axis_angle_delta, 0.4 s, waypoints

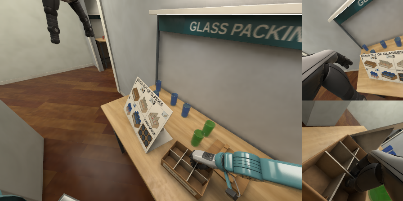R 378 -121 56, 4 3 -100, 44 89 4, 0, tips 15 40 125, 21 53 126, 4 53 125. L 397 329 573, 0 0 -100, -100 0 0, 96, tips 15 12 123, 21 -106 124, 4 -106 125. Base. Camera 122 24 617, 75 22 -62, 28 -96 0

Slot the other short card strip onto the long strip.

right position: 0.0 0.0 -0.2; rotation: -0.47 -0.74 -0.48 0.1; gripper: 0.4; thumb: 0.0 -0.3 0.0; index: 0.0 0.3 0.0; middle: 0.0 0.3 0.0
